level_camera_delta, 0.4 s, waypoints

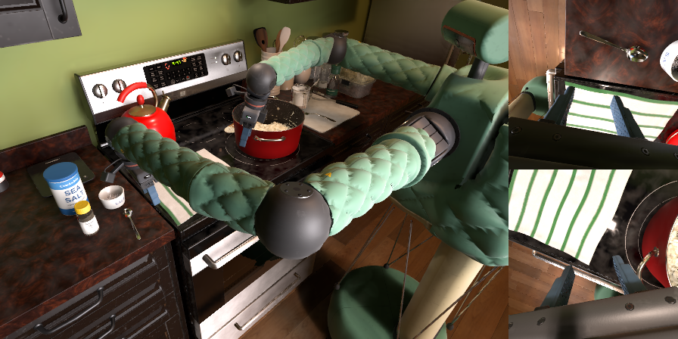R -17 543 920, -21 98 4, 21 0 98, 60. L -284 611 705, 12 99 9, -63 1 78, 56. Camera 1628, 1 59 81, 100 -2 0

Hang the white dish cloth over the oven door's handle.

R479581467501491503494 L564530518504495495500
